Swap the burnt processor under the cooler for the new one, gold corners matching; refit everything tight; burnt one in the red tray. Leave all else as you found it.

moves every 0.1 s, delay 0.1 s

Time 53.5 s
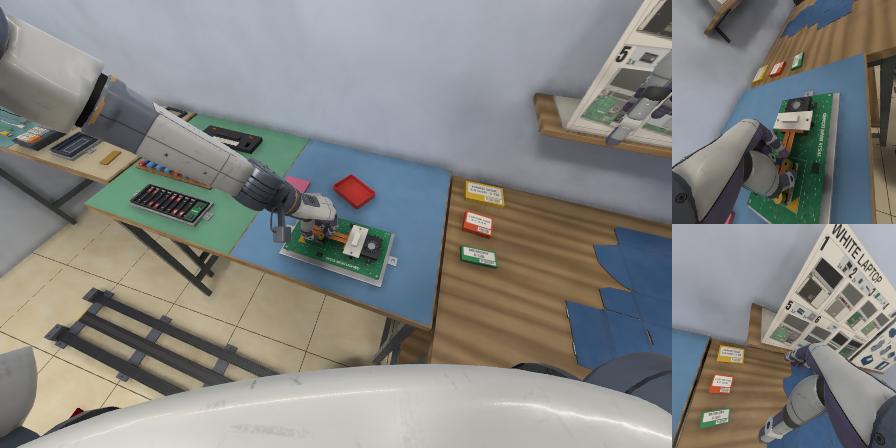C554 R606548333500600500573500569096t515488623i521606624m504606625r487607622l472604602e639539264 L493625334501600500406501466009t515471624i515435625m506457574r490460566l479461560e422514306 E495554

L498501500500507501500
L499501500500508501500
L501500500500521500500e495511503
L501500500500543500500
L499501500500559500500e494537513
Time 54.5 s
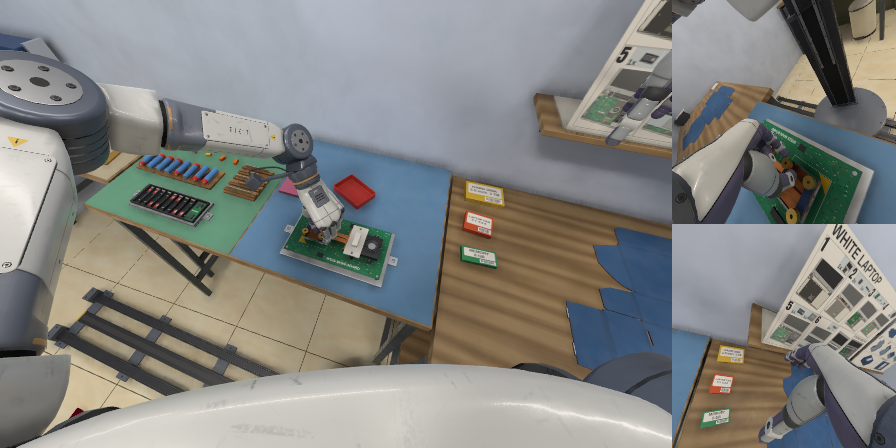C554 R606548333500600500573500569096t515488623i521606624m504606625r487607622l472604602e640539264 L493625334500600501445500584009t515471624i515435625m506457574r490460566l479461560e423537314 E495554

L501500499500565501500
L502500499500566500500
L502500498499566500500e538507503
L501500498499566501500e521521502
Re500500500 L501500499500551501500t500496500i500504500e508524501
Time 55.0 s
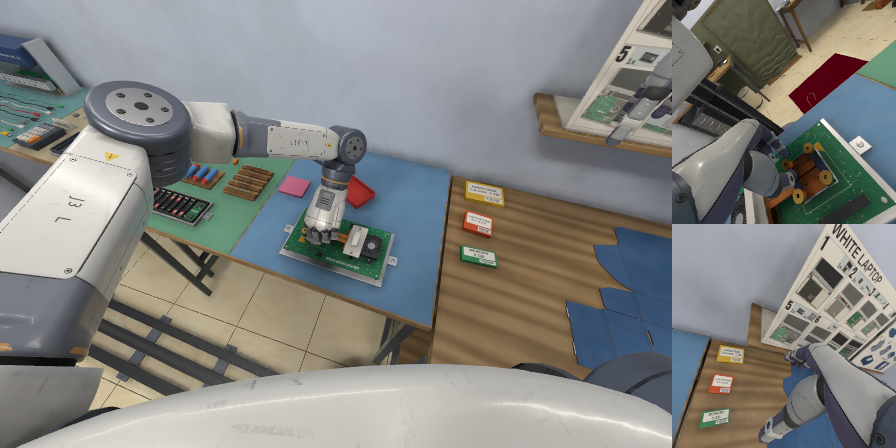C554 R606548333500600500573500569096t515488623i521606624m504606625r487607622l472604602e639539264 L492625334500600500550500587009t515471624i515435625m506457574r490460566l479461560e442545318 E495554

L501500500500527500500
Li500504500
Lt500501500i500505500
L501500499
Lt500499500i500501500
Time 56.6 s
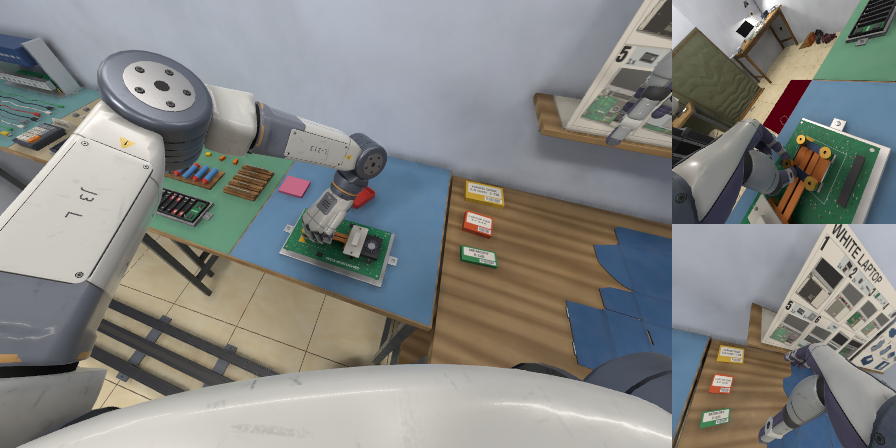C554 R606548333500600500573500569096t515488623i521606624m504606625r487607622l472604602e639539264 L492625334500600500577500564003t515467624i516442625m506456566r490460558l479460553e452538317 E495554

L500499500500498500500m500500497r499499498e525475491
L501500500500480500500e498500500
L501500500500456500500m500499498r500499499l500499499e463529510
L499500500500440499500e439546513
L498500501500435499500
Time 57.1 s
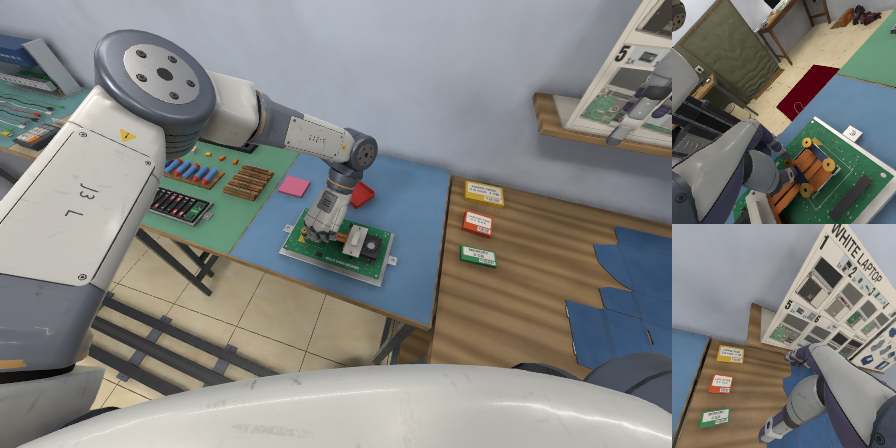C554 R606548333500600500572500569096t515488623i521606624m504606625r487607622l472604602e639539264 L493625334500600500548500588003t516467624i516442625m507455563r490458556l478459551e453534316 E495554

L498500500500434500500t500490497r499498499
L499500500500434500500e451494494
L500500500500435500500
L499500500500435500500t504489497
L499500500500435499500
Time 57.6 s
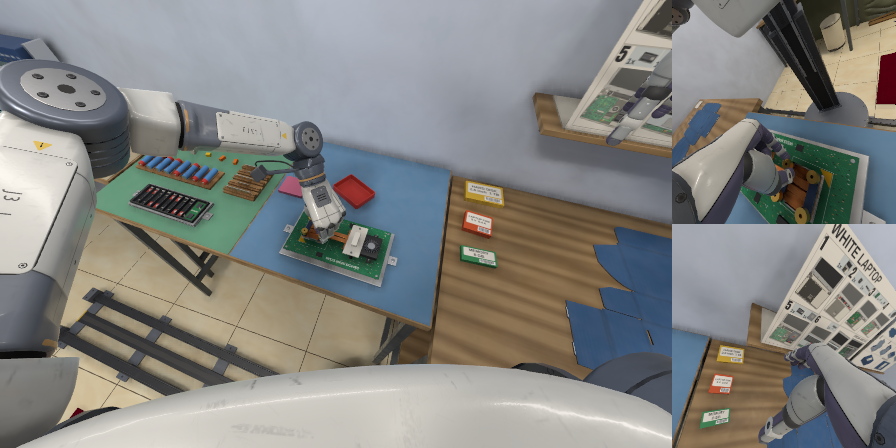C554 R606548333500600500572500569096t515488623i521606624m504606625r487607622l472604602e639539264 L493625334499600500443499582003t513467624i516442625m507455562r489457556l478458551e427539315 E495554

L499500500501434499500
L500500499501434500500
L500500499500435500500
L499500499500452499500
L499500499501474500500
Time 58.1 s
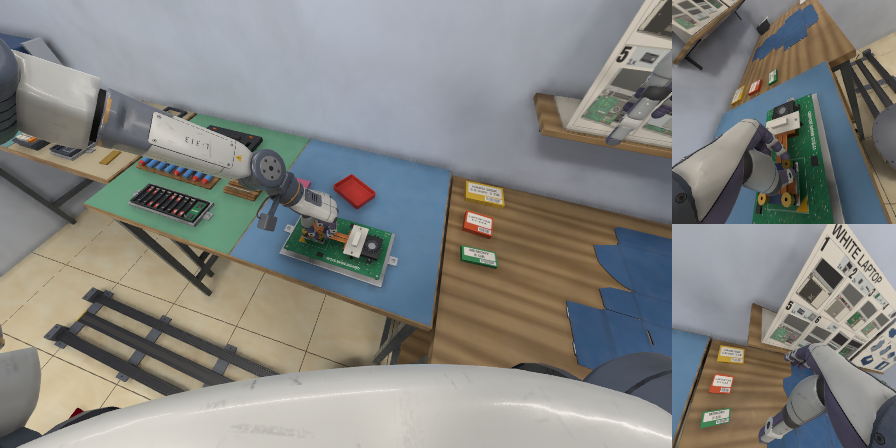C554 R606548333500600500572500569096t515488623i521606624m504606625r487607622l472604602e640539264 L493625334500600499401500486003t513466624i516442625m507455562r489457556l478458551e415523307 E495554

L499500499501488500500
L499500499501493501500
L499500499501494501500
L500499499500494500500t504489497i501510497
L500499499500493499500
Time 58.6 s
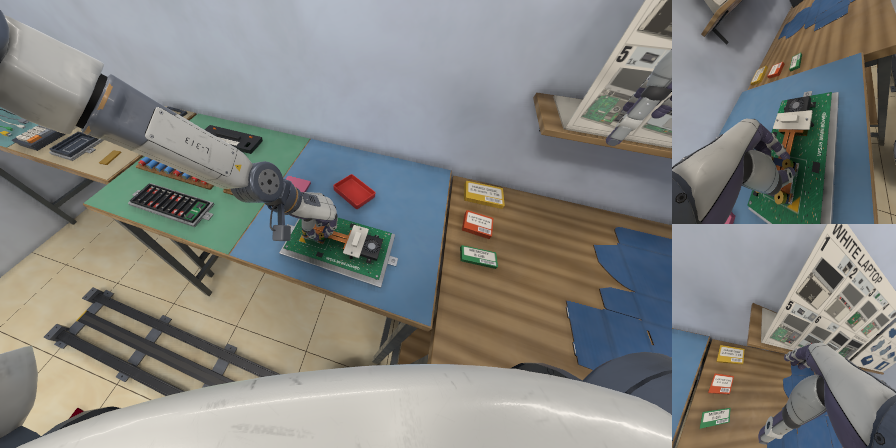C554 R606548333500600500572500569096t515488623i521606624m504606625r487607622l472604602e639539264 L493625334500600500406500466003t514466624i516442625m507455562r489457556l478458551e421514306 E495554

L500500499500493500500e502497499
L499500499500493501500
L499500499500493501500
L499500499500492501500
L500500499500493500500
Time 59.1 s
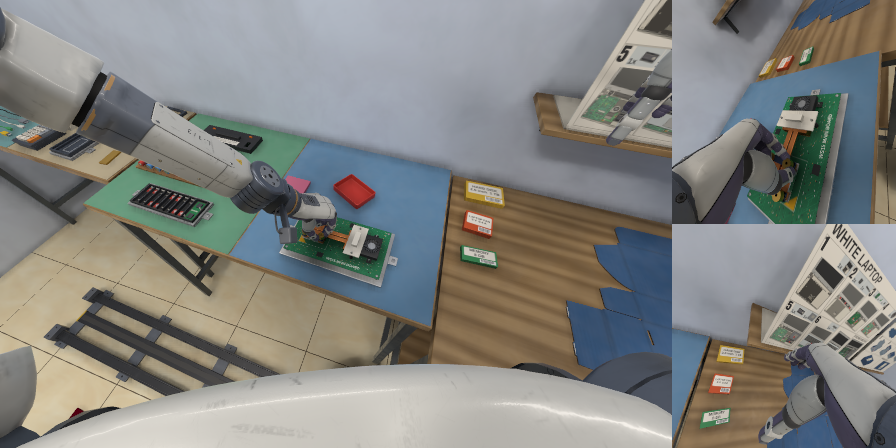C554 R606548333500600500572500569096t515488623i521606624m504606625r487607622l472604602e639539264 L492624334500600500411500455003t514466624i516441626m507455562r489457556l478458551e422513306 E495554

L500500499500493500500
L500500499500493500500
L500500499500493500500
L500500499500493500500
L500500499500493500500
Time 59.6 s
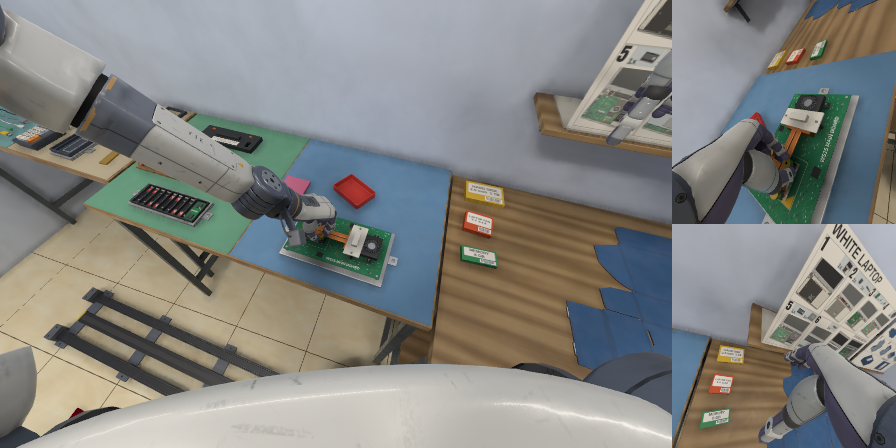C554 R606548333500600500572500569096t515488623i521606624m504606625r487607622l472604602e639539264 L492625334500600500417500445003t515466624i516441626m507455562r489457556l478458551e423512306 E495554

L500500499500493500500
L500500499500487500500e498503501
L501500500500469500500e499509505
L501500500499452500500e502518509
L500500500500442500500e505531515
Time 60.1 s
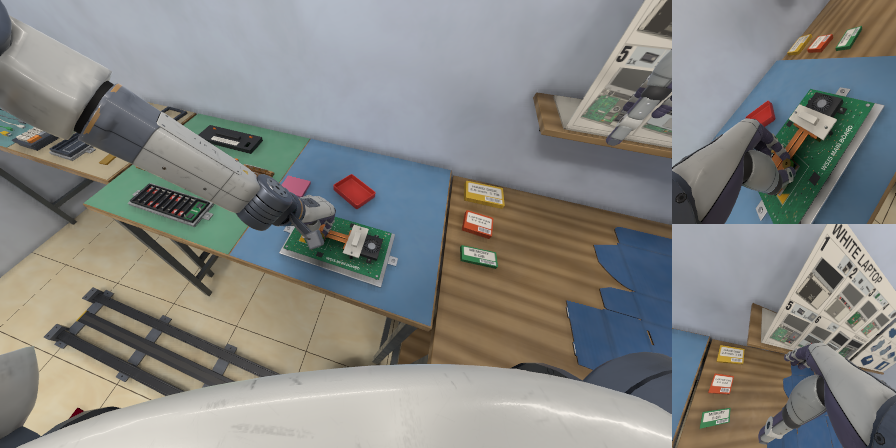C554 R606548333500600500572500569096t515488623i521606624m504606625r487607622l472604602e640539264 L493625335500600500438500421003t515466624i516441626m507455562r489457556l478458551e423514306 E495554

L501500500500440500500e504546518
L500500500500439500500e508558520
L500500500499438500500
L500500500500436500500
L501500499500434501500e541529511
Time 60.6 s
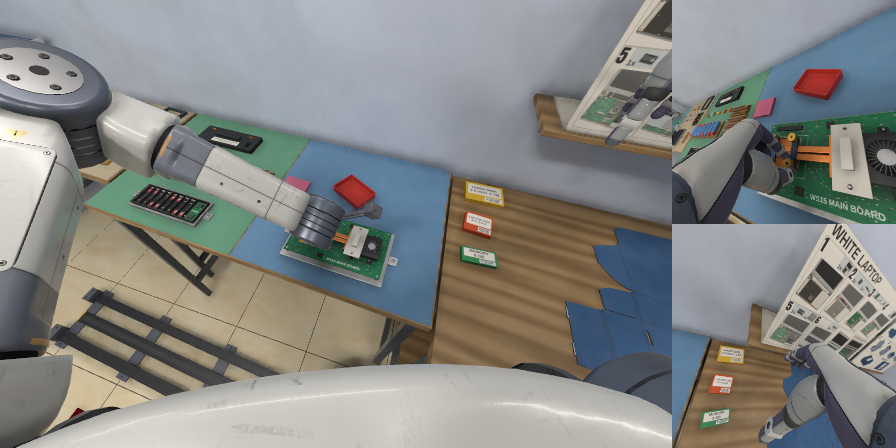C554 R606548333500600500572500569096t515488623i521606624m504606625r487607622l472604602e640539264 L493625334501600499534499406003t515466624i516441626m507455562r489457556l478458551e427535314 E495554

L501500500500434501500
L500500500500434501500t503491497i502509497e532527505
L500500500500451501500t501496499i501504499
L500500500500475500500t500501500i500499500
Lt500502500i499497500
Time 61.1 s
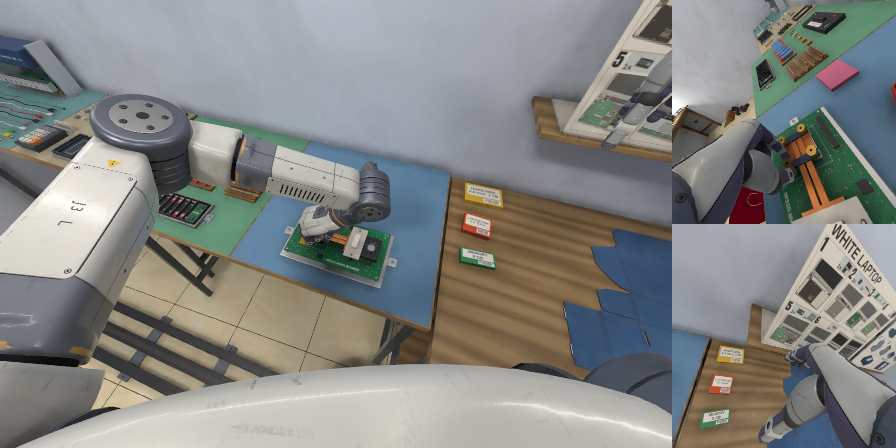C554 R606550333500600500573500569096t515488623i521606624m504606625r487607622l472604602e640540263 L492627334500600500597500476004t515467624i516441626m507455562r489457556l478458551e442549318 E495554

L500500500t500504500i499496500
Lt500504500i499496500
Lt500502500m500500502r500501502l500501501
Lt500501500m500501505r500502504l500501504
Lm500503506r501503505l500501503
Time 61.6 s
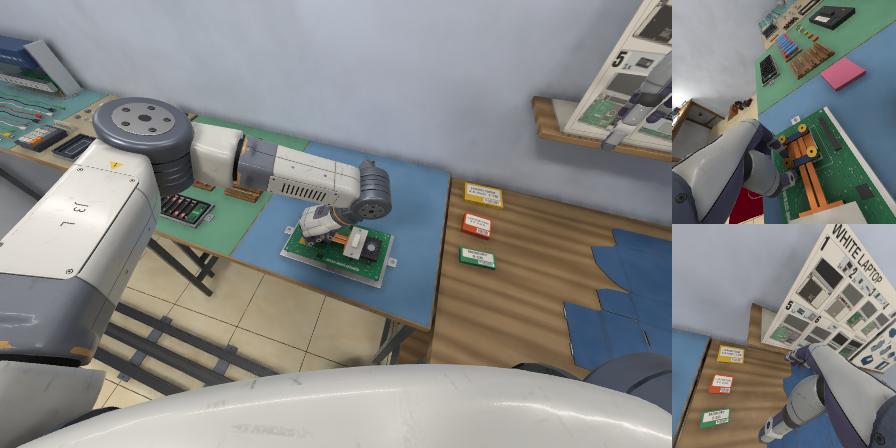C554 R606550333500600500573500569096t515488623i521606624m504606625r487607622l472604602e640540263 L492627334500600500597500478010t515471624i515435626m507455564r490458557l478459552e442550318 E495554

Lm500501507r500501506l501501505
Lm500500504r500500504l501500503
Lr500499503l500500503
Lm500500502r500500502l500500502
Lr500500502
L500500500500507500500m499500502
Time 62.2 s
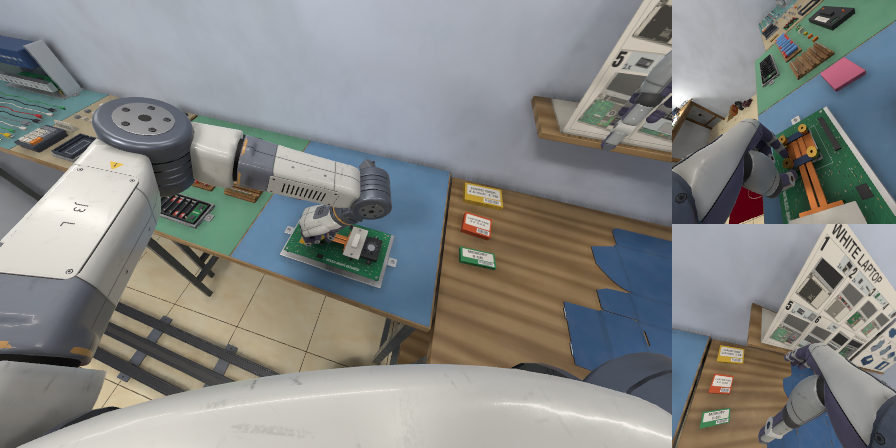C554 R606550333500600500572500569096t515488623i521606624m504606625r487607622l472604602e640540263 L492627334500600500597500477010t515471624i515435626m507457571r490459564l478460558e442550318 E495554

L500500500500530500500m499500502r500501501
L500500501500552500500m500499502l501501501e481478498
L499500500500563500500
L500499499501566500500e458485493
L500500499501565500500
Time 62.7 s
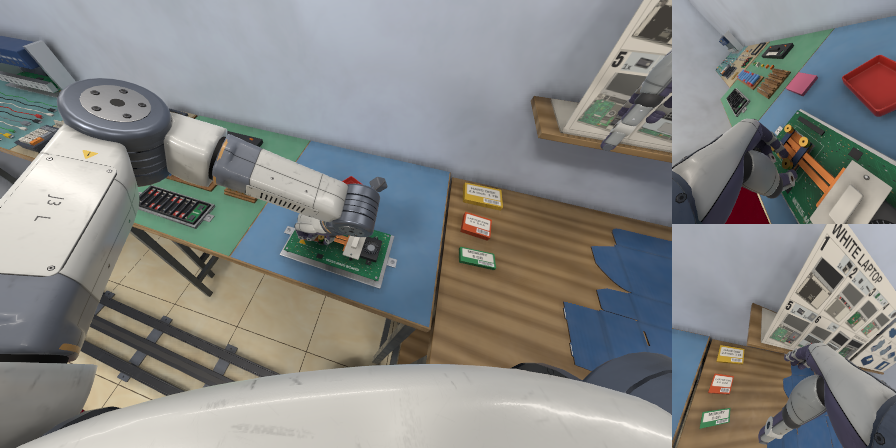C554 R606550333500600500572500569096t515488623i521606624m504606625r487607622l472604602e640540263 L492627335500600500569500428010t515471624i515435626m506457574r490460566l479461559e435543317 E495554

L500500500500565500500
L499500501500565500500e448480481
L499499500500565499500e454477479
L502499498500562499500
L506499497500558499500i501502499e491468488
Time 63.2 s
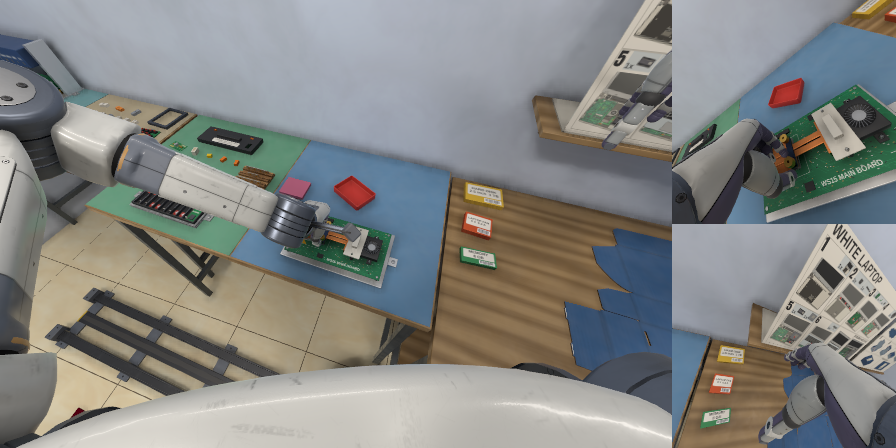C554 R606550333500600500572500569096t515488623i521606624m504606625r487607622l472604602e640539263 L492626335499600500468500405011t515471624i515434626m507456574r490460566l479461560e413535310 E495554

L510499496499542499500i501503499e506470495
L512498493498525499500e513481500
L505499499500511500500e508488500
L499500501500507499500i500499500e509489500
L497501501500507499500
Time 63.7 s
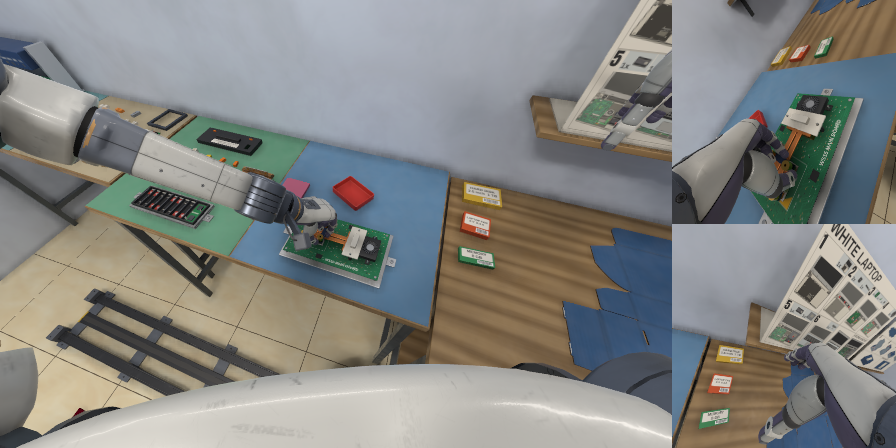C554 R605550333499600500573500569096t515488623i521606624m504606625r487607622l472604602e639540264 L492626334499600500418500442010t515471624i516436625m507456574r490460566l479461560e410524307 E495554

L498501501500507500500
L501500500500507500500
L502499500500507500500
L501500500500507500500
L499500500500507500500
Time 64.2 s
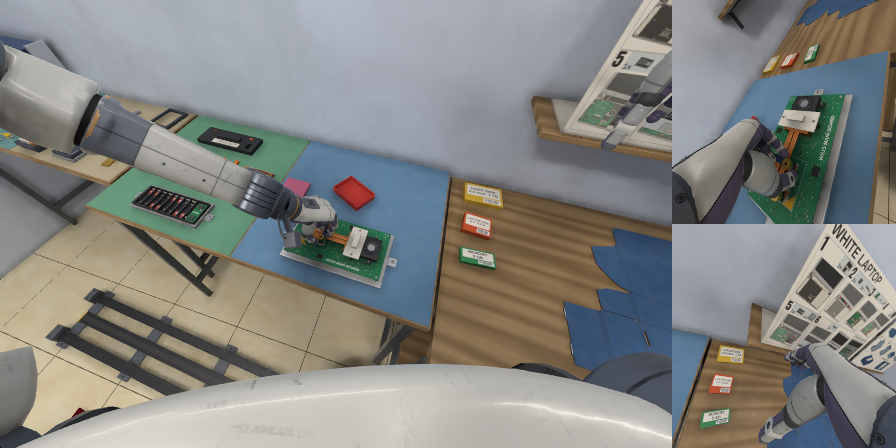C554 R606550333500600500573500569096t515488623i521606624m504606625r487607622l472604602e640540263 L492626334500600500413500451010t515471624i516435625m507456574r490460566l479461560e416520307 E495554

L499500501500507500500
L500500500500507500500
L501500500500507500500
L502499500500507499500
L500499500500508500500e504497500
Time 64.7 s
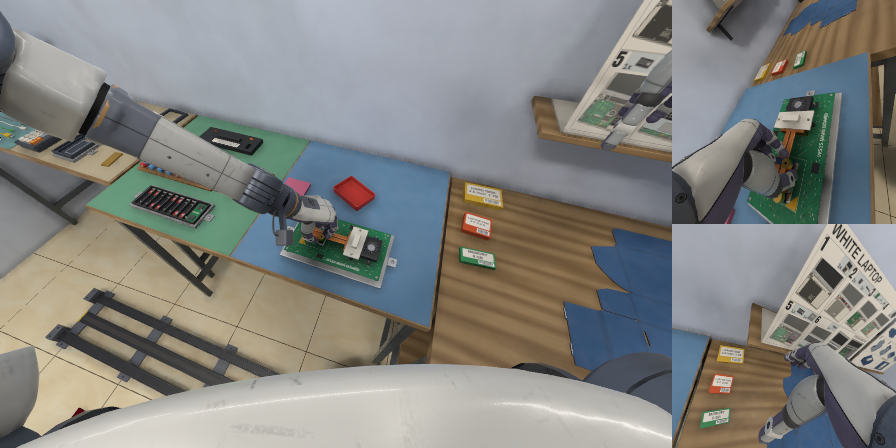C554 R606550333500600500573500569096t515488623i521606624m504606625r487607622l472604602e640540263 L493627334500600500407500463010t515471624i516435625m507456574r490460566l479461560e421516307 E495554

L499501500500508501500
L498501500500508501500
L499501500500514501500
L501500500500533500500e501511505
L502500499500554500500e497529511
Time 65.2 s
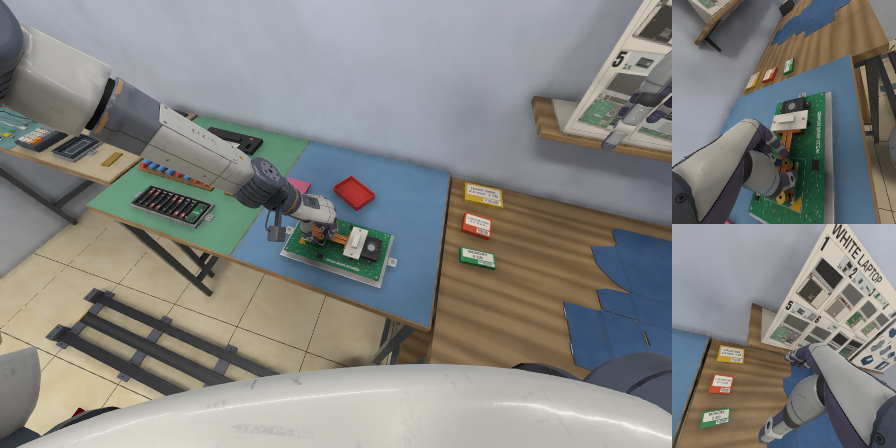C554 R606550333500600500572500569096t515488623i521606624m504606625r487607622l472604602e640540263 L492626334500600500402500478010t515471624i516435625m507456574r490460566l479461560e422515307 E495554

L499500500499564500500e492546514
L497501501500565501500e498555516
L497501501500566501500e510558516
L499501500500566501500e522554514
L500500500500565500500
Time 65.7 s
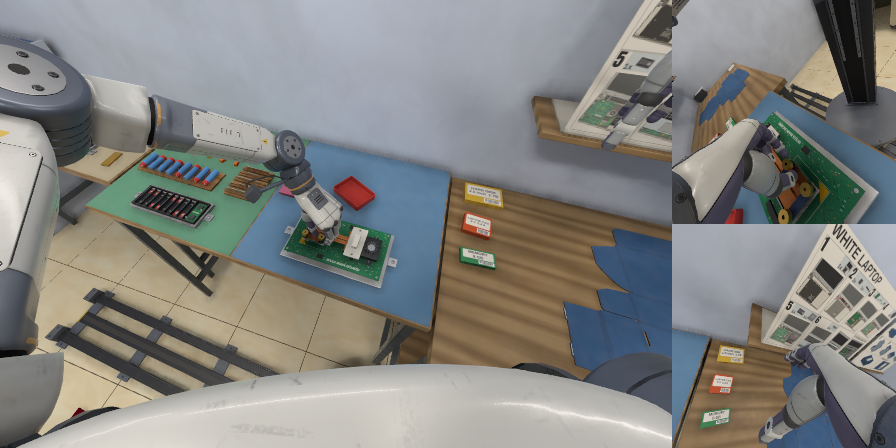C554 R606550333500600500572500569096t515488623i521606624m504606625r487607622l472604602e640539263 L493626334500600501430500571011t515472624i516435625m507456574r490460566l479461560e423536313 E495554

L501500500500565500500
L502499500499566500500
L502500499499567501500e544503503
L502499499499566501500e527514501
Re500501501 L501499498500559500500t500495500i500504500e512523501
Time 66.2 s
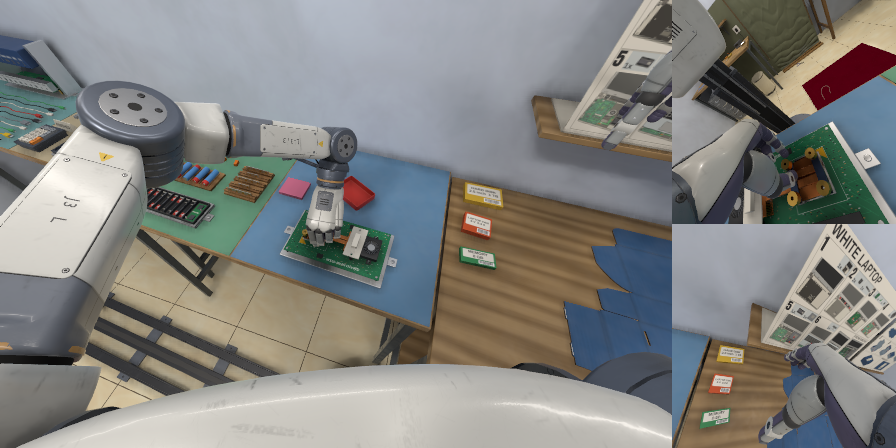C554 R606550333500600500573500569096t515488623i521606624m504606625r487607622l472604602e639539263 L492626334500600500532500595011t515472624i516435625m507456574r490460566l479461560e442546318 E495554

L501500499500536500500
L501500500500514500500t500495500i500504500
Lt499500499i500504500
Li500504500
Lt500501500
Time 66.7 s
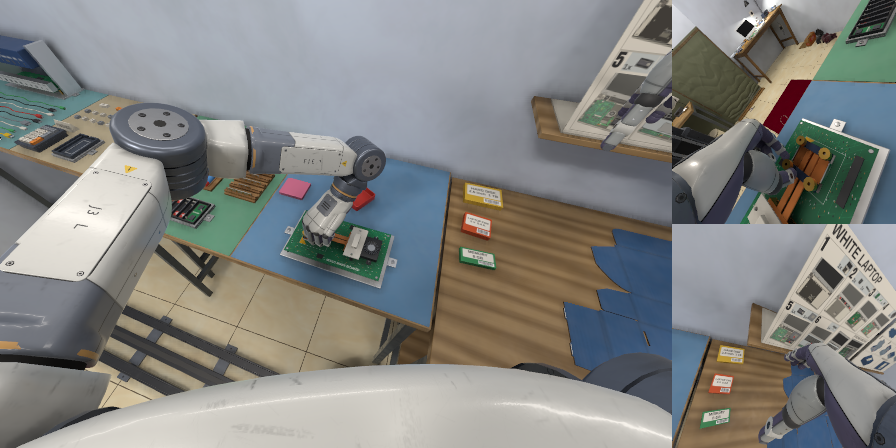C554 R606550333500600500572500569096t515488623i521606624m504606625r487607622l472604602e640540264 L492627334500600500577500564005t515468625i516440625m507456574r490460566l479461560e445552318 E495554

Lt500494499i500503499m500500499
Lt501491498i501506497m500500497r500500497l500500498
Lt501494499i501504499
Re500500500 Li501504499m500500497r500500497l501500497e505487500
L500500499m500500497r500500497e512473499
Lt500495499m500500497l501499498e518466498
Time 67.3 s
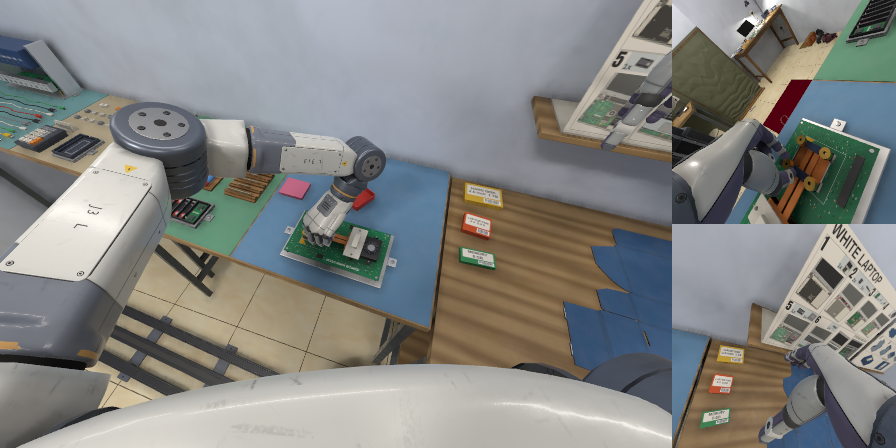C554 R606550333500600500572500569096t515488623i521606624m504606625r487607622l472604602e640540264 L493627334500600500576500564004t515468624i516441625m507456571r490460563l479461557e446550318 E495554

L501500499500501500500t500494498i500505498m500500497r500499498l500499498e521467496
Lm500500497r500499498e522468494
L500500500l500499498e526469492
Lt500493498i501506498m500500498r500499498e526473491
L500499500500488500500
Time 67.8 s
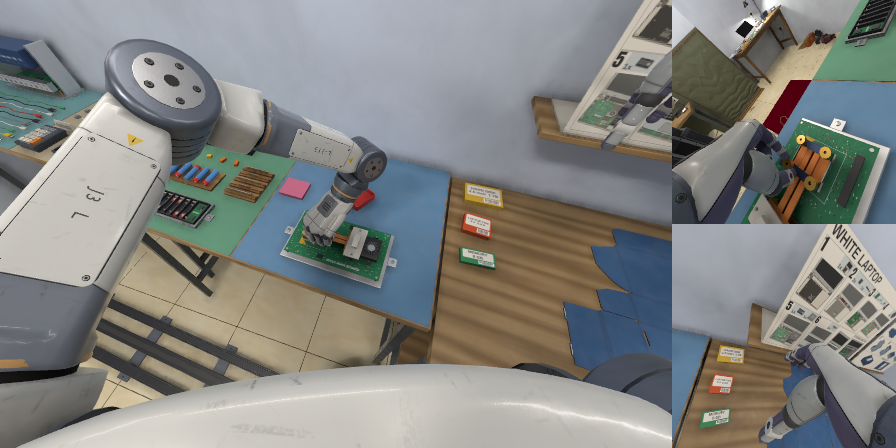C554 R606550333500600500572500569096t515488623i521606624m504606625r487607622l472604602e640540264 L493627334500600500577500564004t515468624i516441625m507456567r490459560l479460554e456534316 E495554

L501500500500465500500m500500498r500499498l500499499e476517506
L500500500500445499500l500499499e452534512
L498500501500436499500i501507498r499499498
L498500500500435500500m500499499l500500499
L500500499500434500500t502492498i501509497
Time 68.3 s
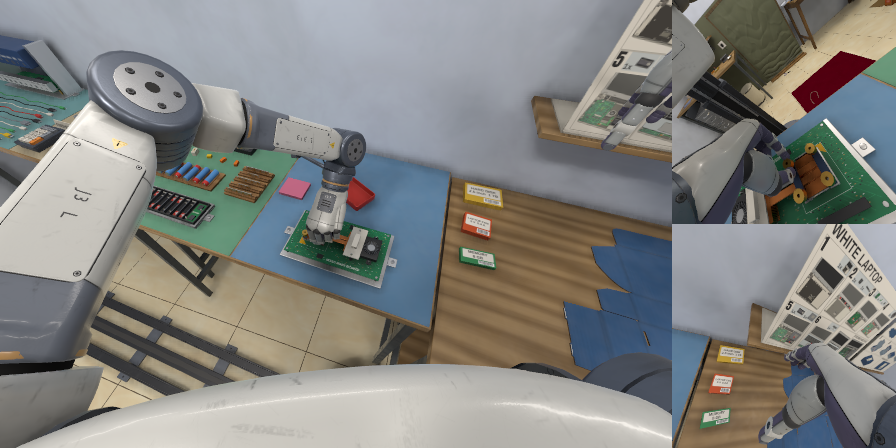C554 R606550333500600500572500569096t515488623i521606624m504606625r487607622l472604602e640540263 L493627334501600500526499597003t514467624i516441625m507456564r490458557l478458552e446539317 E495554

L500500499500434500500t504491498m500500499r500499499l500500499
L499500500500434499500t504489497i502510497e448485488
L499500500500434499500t503489497
L499500500500434499500
L499500499500435500500
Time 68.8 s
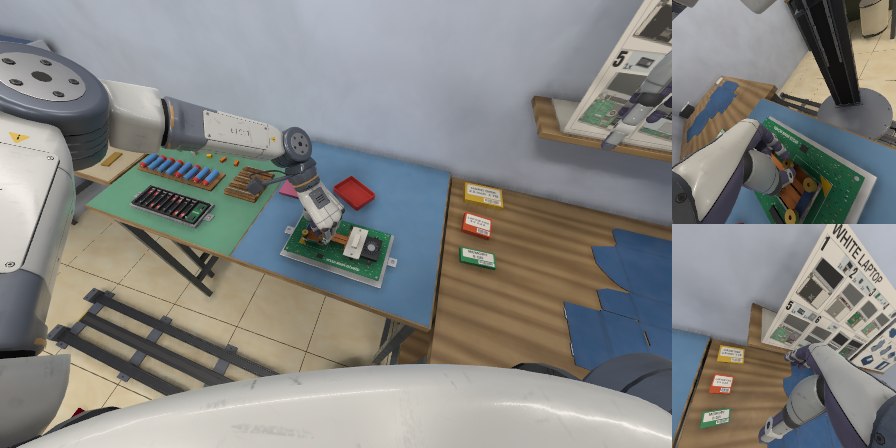C554 R606550333500600500572500569096t515488623i521606624m504606625r487607622l472604602e640540264 L493626334500600500424500565003t514466624i516441625m507455563r490457556l478458551e422534313 E495554

L500500499500435500500
L500500499501445500500
L499500499501464500500
L499500499501481500500
L499500499501489500500
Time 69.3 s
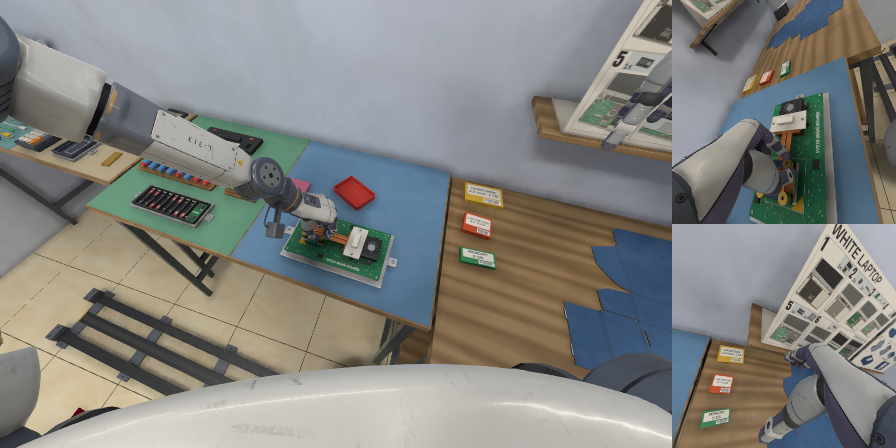C554 R606550333500600500573500569096t515488623i521606624m504606625r487607622l472604602e640540264 L493626335500600500403500476003t514466624i517441625m507455563r490457556l478458551e419518307 E495554

L500500499501490500500
L500500499500490500500e506495500
L500500499500490500500
L499500499500491501500e500499500
L499500499500491501500
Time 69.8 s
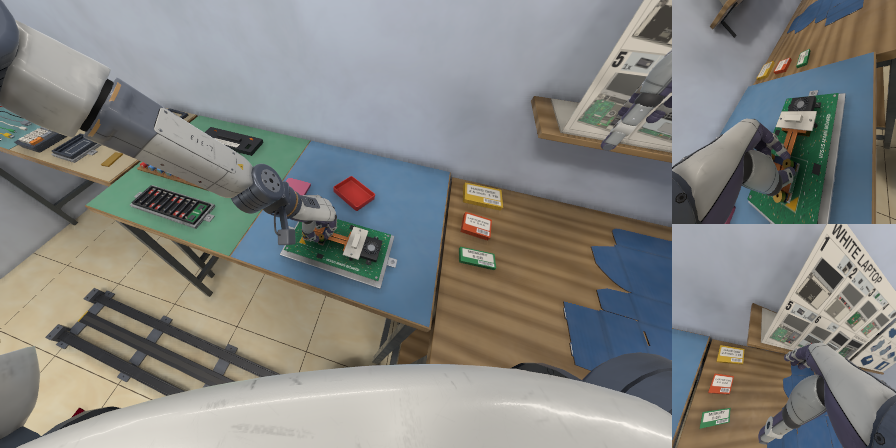C554 R606550333500600500572500569096t515488623i521606624m504606625r487607622l472604602e640540264 L493627335501600500409501458003t514466624i517441625m507455563r490457556l478458551e422515307 E495554

L500500499500490500500t504490497
L500500499500490500500
L500500499500490500500
L500500499500490500500
L501500499500483500500
